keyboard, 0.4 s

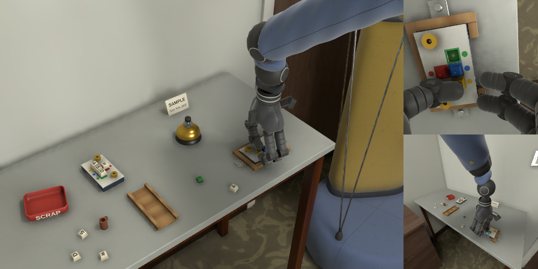R 161 890 994, -1 100 1, 43 1 -90, 16, tips 0 -20 157, 15 19 161, -15 19 160. Camera 919, 0 64 77, 100 0 0

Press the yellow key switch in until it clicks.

> d1 f12 s1 thumb 0 0 1
